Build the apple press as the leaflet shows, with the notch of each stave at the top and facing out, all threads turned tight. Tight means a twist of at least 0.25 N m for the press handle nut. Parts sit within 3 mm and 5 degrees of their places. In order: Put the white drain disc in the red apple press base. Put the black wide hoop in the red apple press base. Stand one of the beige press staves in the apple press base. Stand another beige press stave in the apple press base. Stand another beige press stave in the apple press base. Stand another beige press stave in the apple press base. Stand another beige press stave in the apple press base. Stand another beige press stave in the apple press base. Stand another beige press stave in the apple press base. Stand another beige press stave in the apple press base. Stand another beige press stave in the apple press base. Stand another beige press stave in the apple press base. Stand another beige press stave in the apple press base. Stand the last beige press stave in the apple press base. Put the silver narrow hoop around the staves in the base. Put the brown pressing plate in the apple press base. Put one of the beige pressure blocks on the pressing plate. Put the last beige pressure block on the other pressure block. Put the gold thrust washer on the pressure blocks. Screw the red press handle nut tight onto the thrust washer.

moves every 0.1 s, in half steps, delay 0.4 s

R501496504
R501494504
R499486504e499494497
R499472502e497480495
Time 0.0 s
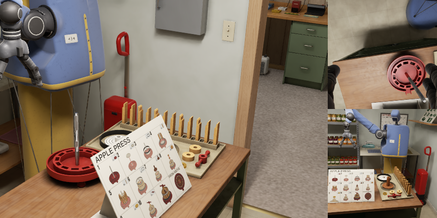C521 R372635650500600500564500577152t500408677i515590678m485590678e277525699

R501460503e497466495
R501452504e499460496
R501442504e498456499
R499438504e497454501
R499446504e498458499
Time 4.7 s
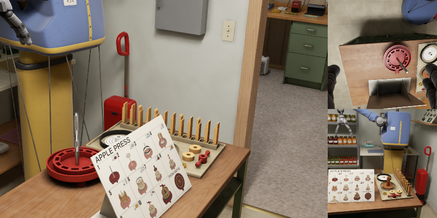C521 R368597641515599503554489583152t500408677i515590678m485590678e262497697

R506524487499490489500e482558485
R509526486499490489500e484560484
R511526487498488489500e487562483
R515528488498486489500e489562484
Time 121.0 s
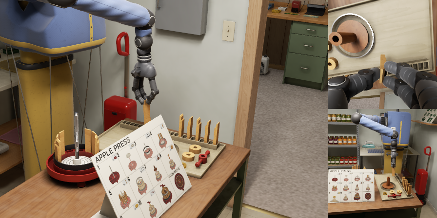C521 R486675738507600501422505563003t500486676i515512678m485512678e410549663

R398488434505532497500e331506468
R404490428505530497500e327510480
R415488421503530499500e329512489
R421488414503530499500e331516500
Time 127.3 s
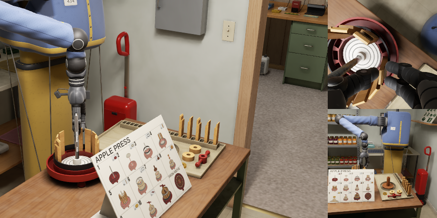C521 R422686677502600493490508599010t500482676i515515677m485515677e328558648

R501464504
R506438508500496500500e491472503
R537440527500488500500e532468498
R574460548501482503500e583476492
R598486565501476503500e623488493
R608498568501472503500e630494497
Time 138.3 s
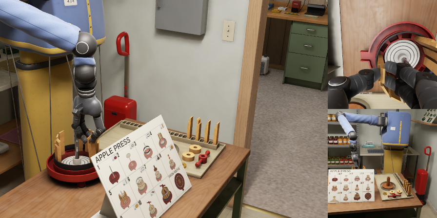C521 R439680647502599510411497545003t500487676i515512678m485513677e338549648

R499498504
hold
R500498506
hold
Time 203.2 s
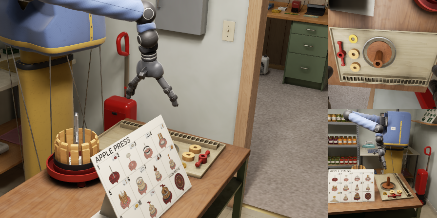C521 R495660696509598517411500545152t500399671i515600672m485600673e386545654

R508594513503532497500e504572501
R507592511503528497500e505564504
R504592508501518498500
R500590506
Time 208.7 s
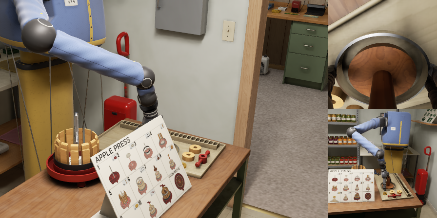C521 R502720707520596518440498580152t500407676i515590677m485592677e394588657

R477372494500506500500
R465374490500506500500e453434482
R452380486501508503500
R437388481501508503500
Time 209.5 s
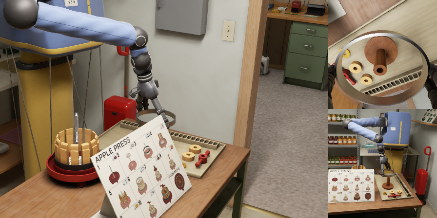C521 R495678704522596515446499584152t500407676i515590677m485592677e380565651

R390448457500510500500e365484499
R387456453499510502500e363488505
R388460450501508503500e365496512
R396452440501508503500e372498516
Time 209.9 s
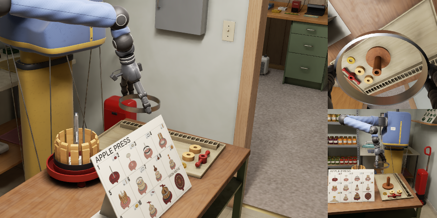C521 R476661697522596514451498587152t500406675i515589677m485591677e358556647

R400456433501510503500e377500522
R408460423499510502500e388502526
R414468416499508502500e394506527
R424496418499508502500e411512525
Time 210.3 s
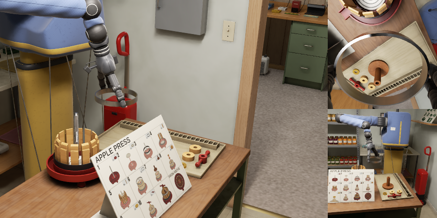C521 R453652687523596513457499590152t500406675i515589677m485591677e331553648

R434532425499508502500
R454566442499508502500
R470588464500506500500
R483596482498506499500
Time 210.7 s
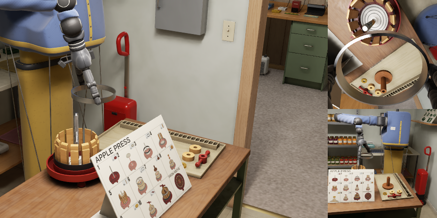C521 R436645673524596512462498593152t500406675i515589677m485591677e307553653

R489594490498506499500
R494586498e503520499
R497570501498504499500e507516498
R499540504e503510499
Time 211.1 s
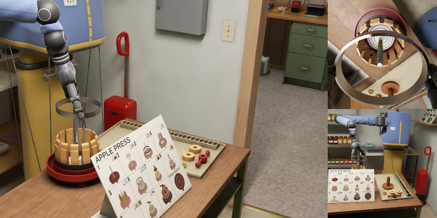C521 R424657659524597511467497594152t500406675i515589677m485591677e297558656

R499512504
Rt500541510i500461508
hold
hold
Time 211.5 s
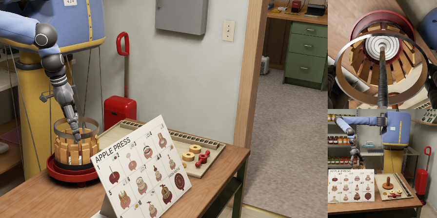C521 R422675657524597510470498595152t500406675i515589677m485591677e298563656

hold
hold
R501496504
hold
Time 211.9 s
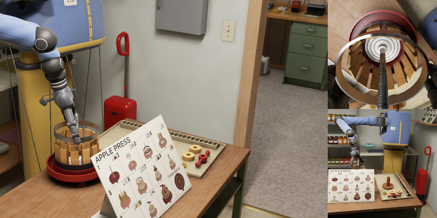C521 R422677657524597509471498596152t500406675i515589678m485591677e298563656

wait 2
R497498503501500496500
R496504505502500494500
R496510505
R498510506501500498500
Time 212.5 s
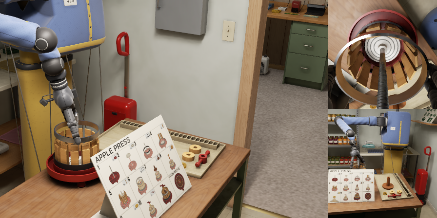C521 R422677657524597509471498596152t500405675i515588678m485591677e298563656

R499512504
R501514503
R501518503
R499518504
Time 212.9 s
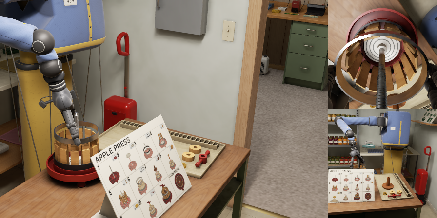C521 R422679657526596510471498596152t500405675i515588678m485591677e296564656

R497518503
R497514503
R499510504
hold
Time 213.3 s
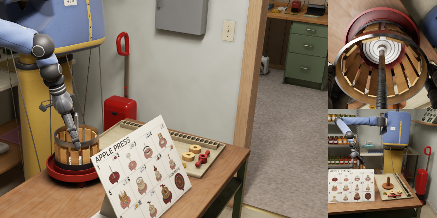C521 R422683657527596511471497596152t500405675i515588678m485591677e297565656

hold
hold
Rt500531509i500471507m500475507
Rt500510504i500490503m500492503
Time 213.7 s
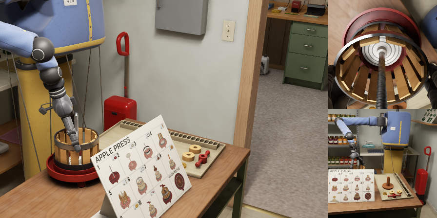C521 R422685657527596511471497596152t500405675i515588678m485591677e297566656

R499498502t500499500i500501500m500501500
R499496502t500498499i500502500m500502499
R501494503t500498499i500503500m500503499
R501490503t500497498i500503499m500503498
R501468503t500493495i500510494m500508495
R499450504t500495497m500506496
R499460504t500498499i500506497
Ri500501499
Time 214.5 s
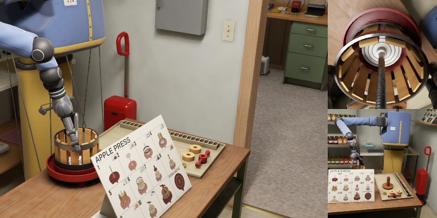C521 R422685657527596511471498596152t500402674i515592677m485594676e297566656

hold
Rt500501500
hold
R499496504
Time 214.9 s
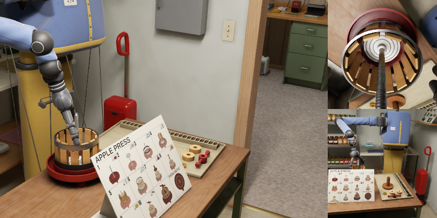C521 R422679657527596510471498596152t500396670i515601672m485600672e295565657

hold
R499494504
hold
R499496504
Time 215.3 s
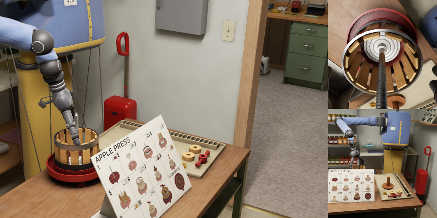C521 R422679657527596510471498596152t500398671i515600672m485601672e295565657

hold
hold
R504478506500498500500t500508505i500493505m500492505
R511462510499494502500t500511506i500490506m500489506
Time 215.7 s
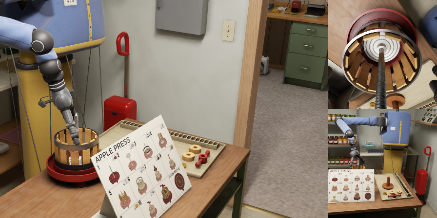C521 R422678658527596510471498596152t500398670i515600672m485601672e295565657

R531464521499492504500t500511505i500489505m500489505e536482487
R549478531498490506500t500509502i500488502m500489502
R561492538498490506500i500489501m500488501
R562502540496488505500t500503500i500487500m500487500
R561508539496488505500t500505500i500488500m500488500
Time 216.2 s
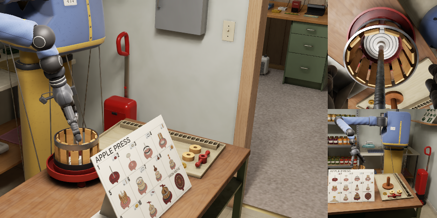C521 R423674659526596511468498595152t500406675i515593676m485593676e296564656

R561508539496488505500t500511500i500488500m500488500
R561508539498488506500t500510500i500488500m500488500
R560508541498486506500t500509500i500488500m500488500e587496485
R560508541496486505500t500508500i500488500m500488500e587492487
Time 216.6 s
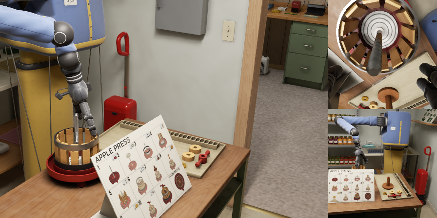C521 R435673666521597511461498592140t500414677i515577678m485576678e310562652

R561506539496486505500t500509500i500488500m500488500e587498491
R561508539496486505500t500509500i500488500m500488500e587498493
R561510539496486505500t500510500i500488500m500488500
R562506540494486504500t500510500i500488500m500488500
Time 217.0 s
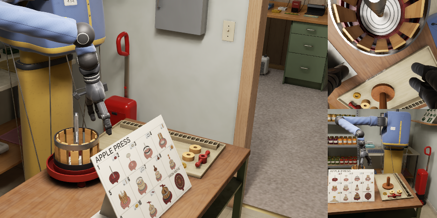C521 R446676672517598511454498589116t500425677i515564678m485563678e329561648

R561508539494486504500t500511500i500488500m500488500
R560508541494486504500t500510500i500488500m500488500
R561508539494486504500t500510500i500490500m500495500
R561508539494486504500t500511500i500495500m500495500e590498514
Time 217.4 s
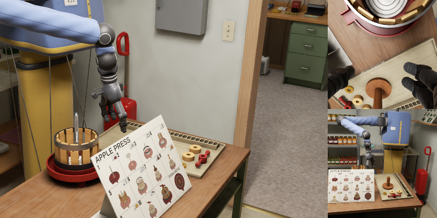C521 R460678681512599510444498583086t500438677i515547678m485547678e348560647

R561508539497486503500t500512500i500497500m500496500e585498516
R561506539497486503500t500512500
R560506541494488504500t500503499i500496499m500497499
R560508541494488504500t500513496i500488497m500488497
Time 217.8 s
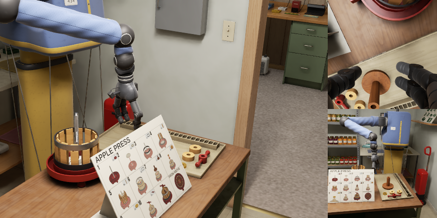C521 R473681688507599507436499577061t500451677i515534678m485536678e368561648

R560508541495488503500t500503499i500499500m500499500
R561508539495488503500t500512498i500494499m500494499
R561508539495488503500t500499502i500506502m500506502e580500531
R557510538495490503500i500505501
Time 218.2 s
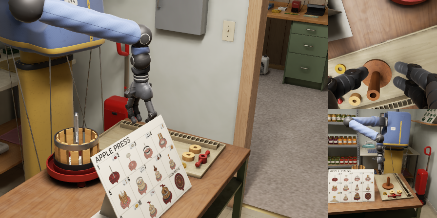C521 R486683696503600505429499570046t500462676i515530678m485531678e387560652

R552514534496492501500m500505501
R534524524497494501500
R515526511498496499500t500499500
R503518505498498499500
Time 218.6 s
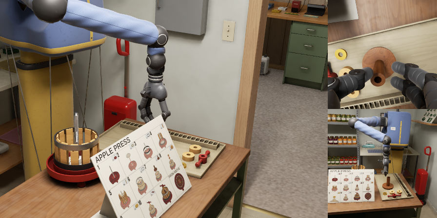C521 R498685704501600502423499564035t500470676i515528678m485528678e404561659

hold
hold
hold
hold
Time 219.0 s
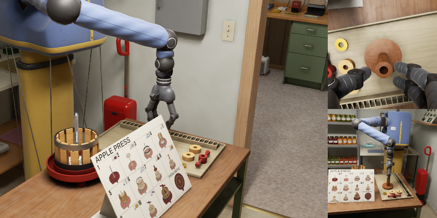C521 R504690708500600500421499561041t500467677i515531678m485531678e414563664

hold
hold
R499498502
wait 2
R497510501500496500500
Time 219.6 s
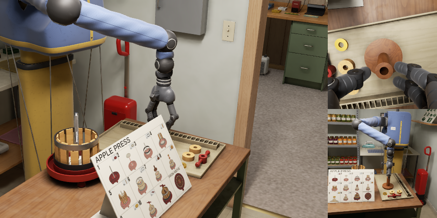C521 R505691707500600500421500561041t500467677i515531678m485531678e415564664

R496524501500492500500
R497532501
R499528502
R499522504
R499512504
hold
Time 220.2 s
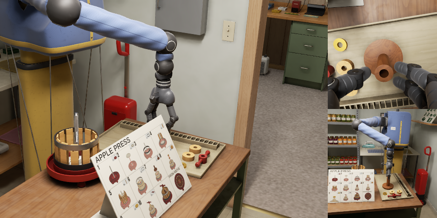C521 R504693707500600500419500559042t500467677i515531678m485531678e414565664

hold
hold
R501498503t500505500i500495500m500495500
hold
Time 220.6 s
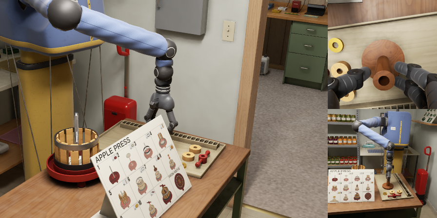C521 R504699707500600500418500558042t500467677i515531678m485531678e415569664

Rt500505500i500495500m500495500
Rt500505500i500495500m500495500
Rt500505500i500495500m500499500
Rt500505500i500495500
Rt500499500i500495500m500501500
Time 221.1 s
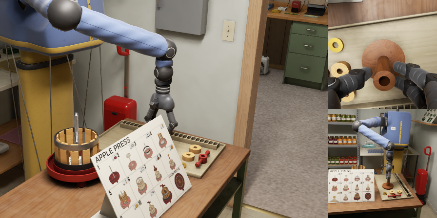C521 R504699707500600500418500558035t500471677i515528678m485528678e415569664

Rt500507497i500495498m500493498
Rt500521491i500485494m500482494
Rt500527488i500481492m500479492
Rm500480493
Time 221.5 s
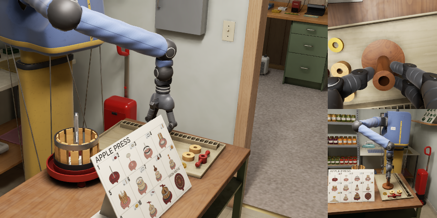C521 R504699707500600500418500558027t500475677i515523678m485527678e415569664

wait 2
R499492504
R499484504
R499462502
R497436501e492464493
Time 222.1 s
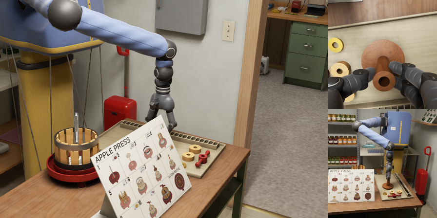C521 R504699707500600500418500558023t500477676i515521677m485525678e415569664

R491408497500504500500t500526488i500480492m500478492e480446489
R476394490500506500500t500529486i500478491m500476491e465442484
R454396474500508500500t500532484i500475489m500473489e441442474
R431410462499508502500t500534483i500474489m500472489e420452467
